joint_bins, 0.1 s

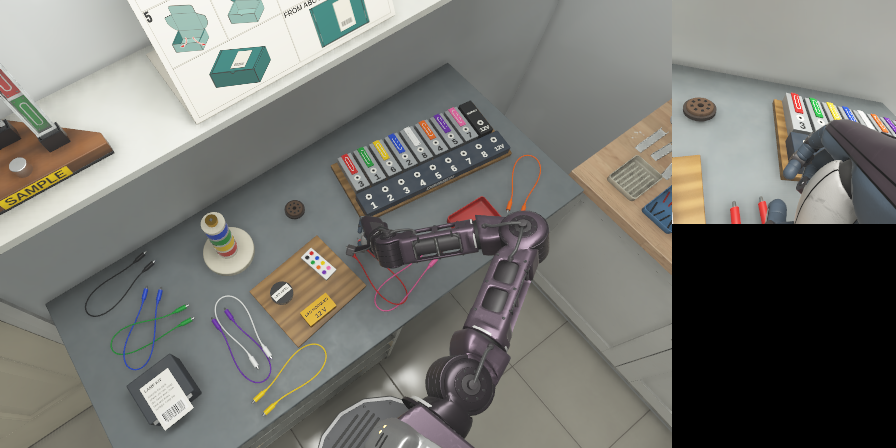R joints 102 85 -124 126 35 -65 116, 431 -361 130, 23 18 -96, 62 -78 0, 11, tips 14 23 90, 14 57 92, 5 36 62, -9 33 56, -18 33 50. Torso joints 791. Base. Camera 152 39 1261, 28 -32 -91, -77 -63 -2

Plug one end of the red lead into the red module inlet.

115 122 124 122 114 126 159 34 128 128 128 128 128 128 128 128 128 128 128 128 128 128 128 128 128 128 128
